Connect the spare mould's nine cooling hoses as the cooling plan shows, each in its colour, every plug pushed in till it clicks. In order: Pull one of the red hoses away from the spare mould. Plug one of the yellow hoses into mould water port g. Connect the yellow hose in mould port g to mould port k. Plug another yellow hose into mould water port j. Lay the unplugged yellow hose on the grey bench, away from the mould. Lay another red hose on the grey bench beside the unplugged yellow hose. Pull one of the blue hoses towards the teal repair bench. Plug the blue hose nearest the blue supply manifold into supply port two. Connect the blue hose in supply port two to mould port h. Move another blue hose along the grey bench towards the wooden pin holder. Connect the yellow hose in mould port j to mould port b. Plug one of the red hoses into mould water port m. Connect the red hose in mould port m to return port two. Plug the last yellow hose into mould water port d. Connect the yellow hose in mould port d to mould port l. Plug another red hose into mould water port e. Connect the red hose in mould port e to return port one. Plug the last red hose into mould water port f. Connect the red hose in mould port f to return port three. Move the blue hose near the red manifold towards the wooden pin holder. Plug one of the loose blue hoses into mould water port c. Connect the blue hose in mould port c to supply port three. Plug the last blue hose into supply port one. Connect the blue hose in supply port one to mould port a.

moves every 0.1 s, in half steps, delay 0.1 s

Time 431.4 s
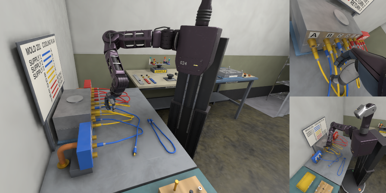C526 R461606417511599495420512559027t513520604i520559605m506559605r492534555l482534549e456518456

R601500421493448503500e520494386
R601502421492448501500e532504385
R598510422494450500500e539508391
R582534438494458500500e549516395
R565558449496466500500e553536413
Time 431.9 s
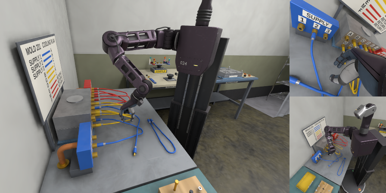C526 R487608396512599494402512515027t513520604i520559605m506559605r492534555l482533550e462518425

R544574466496478500500e543556447
R528580480497486499500
R517570489498492501500
R512552493498494501500e517548499
R509528496e507530506
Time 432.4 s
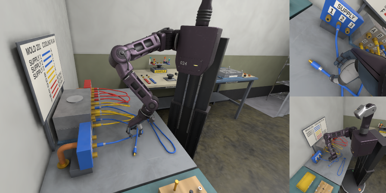C526 R495627389512599494401512499027t513520604i520559605m506559605r492534555l482533550e473531411

hold
hold
hold
hold
R501514482506500510500
R503528466510500520500
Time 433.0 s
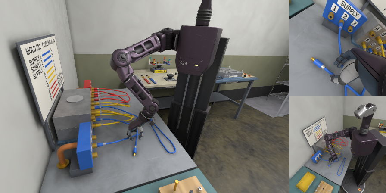C526 R496630389513599493401512498027t513520604i520559605m506559605r492534555l482533550e474535411

R507532469509500516500
R506530482506500508500
R502528495
R501524502
R503514501
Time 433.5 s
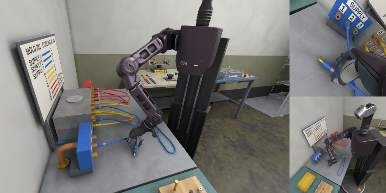C526 R496638383502600500400502499027t513520604i520559605m506559605r492534555l482533550e483542405

R502504499
hold
hold
hold
R503498501t500504500i500495500m500495500
hold
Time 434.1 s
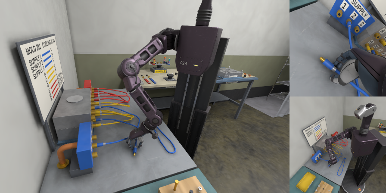C526 R496639383502600500400502498026t513520604i520559605m506559605r492534555l482533550e484543405

Rt500504500i500495500m500495500
Rt500504500i500495500m500495500
Ri500495500m500495500
Rt500503500i500495500m500494500
Rt500504500i500494500m500494500
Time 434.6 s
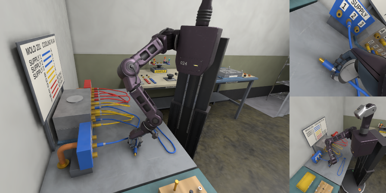C526 R496639383502600500400502498012t513526604i520550606m506551605r492534555l482533550e483543405

Ri500494500m500494500
Rt500499500i500499500m500494500
Rt500505498i499496498m499498498
Rt501516495i498491496m499493496r500500498l501500498
Rt503525491i497487495m499490494
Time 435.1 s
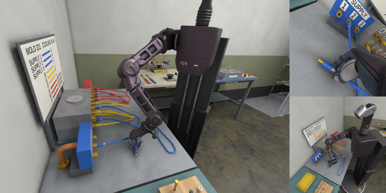C526 R496639383502600500400502498007t512526604i520547605m505544605r492534555l482533550e483543405

R502496499t503525490i497487495r500500497
R503474501497500499500t503524490l501500498
R503450501495502498500r500500498
R498422501493504494500t503524490i497487494r500500498l501500498
R491408499493510494500m497489494r500500498l500500498e462420503
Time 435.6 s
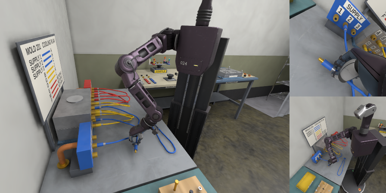C526 R496632384504600497400504499004t513529604i520546606m508544605r492533552l483533547e481539406

R471422499493528494500i497486494r500500498l500500498e467422505
R453444496495548493500e470444517
R444468495498560494500i497487495r500500498l500501498
R441484499500562496500r500501498
R443492504501562497500
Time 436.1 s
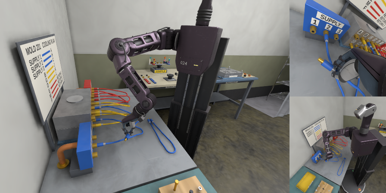C526 R485617383507599490407510535003t512529604i522545605m506544605r492533549l482533544e472524410

R447494509499562498500l500501499e489486511
R453496513500562500500t504524490r500501499e492486508
R457496516500560500500e489498515
R456502520502560499500l500501499
R454508519504558498500r499501499
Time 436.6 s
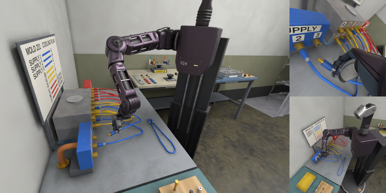C526 R472616386502599487440511580003t512529604i521545606m506544605r492535548l482535543e468522414

R459520511505538496500
R467530499503518492500
R478528494503506492500t504524490r500501500
R487520495502502495500
R495510498501500497500
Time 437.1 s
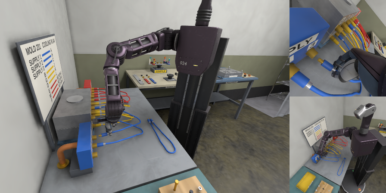C526 R462622387505599491462510592003t512529604i521545606m506544605r491536547l482535542e468529417

hold
hold
R502502504
R498504505
R496504506
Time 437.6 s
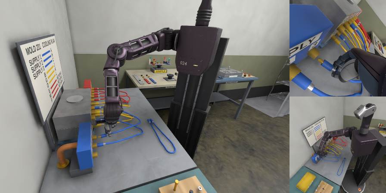C526 R461623387505599491462511592003t512529604i521545606m506544605r491536547l482535542e469530416

R498502505
R496500502
R496500500
R494500496
R494498496
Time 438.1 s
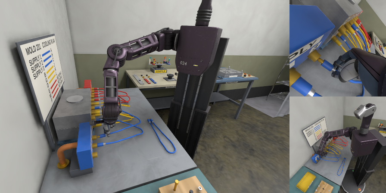C526 R459624388505599491462510592003t512529604i521545606m506544605r491536547l482535542e469531417

R497498497500500500500
hold
hold
R501498491500514500500
R499496483501524497500
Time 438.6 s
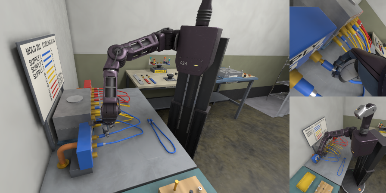C526 R459624387506599491463510592003t511529604i521544605m506544605r491536547l482535542e469531417

R493496483502520499500
R485498489
R481500491498502501500
R476498490
R471496488
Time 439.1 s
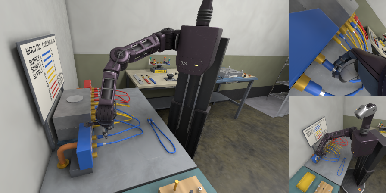C526 R458624385506599491474511596003t511529604i521545606m506544605r491536547l482535542e471534414

R469498487
R474500489
hold
hold
R484498492501500502500
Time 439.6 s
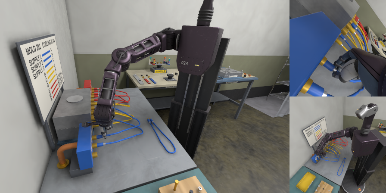C526 R456624384507599491474510596003t510530604i521545606m506544605r491536547l482535542e473535414

R491498495500500500500t504516494i498494497m498495497r500500501l500500501
R499498498t503502499i499504499m499506499r500499503l501498504
R504498500t503491500i500514500m499513500r500497506l501498506
R505498502t503489501i500513500m500514501r500498507
R505494502t503489501i500511500m500510501l500499503
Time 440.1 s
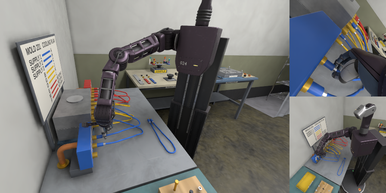C526 R457624384507599491473511596014t512526604i520553605m505552604r492534551l482533547e471534414

R503484503t501495501i499504500
R507474506500502500500t500499500i499500500l500500501
R523468519498514501500i500499500m500499500r500500501l500500501e478464516
R545468535499530503500m500499500e475454519
R570480553502546504500e477462527
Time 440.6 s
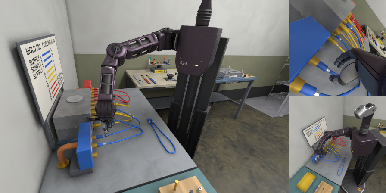C526 R460619387505599490480511597027t513520604i520559605m505559605r492534555l482533549e468529417

R590492566503558503500
R601498571505566502500
R603500570507566501500
R604500572509568501500
R603500570509568501500
